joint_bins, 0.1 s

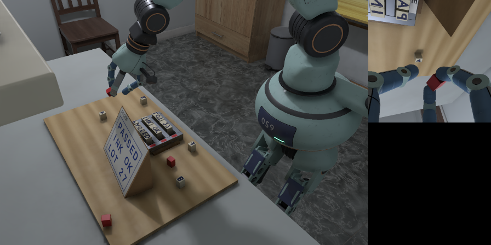R joints 28 21 116 -18 10 6, 459 -283 966, 36 -31 -88, 88 -21 43, 26, tips 0 -25 146, 15 10 147, -17 10 147. Torso joints 281. Base. Camera 723 435 1429, -45 -64 -62, -82 58 0

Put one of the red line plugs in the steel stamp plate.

121 124 133 90 134 135 18 128 128 128 128 128 128 128 128 128 128 128 128 128
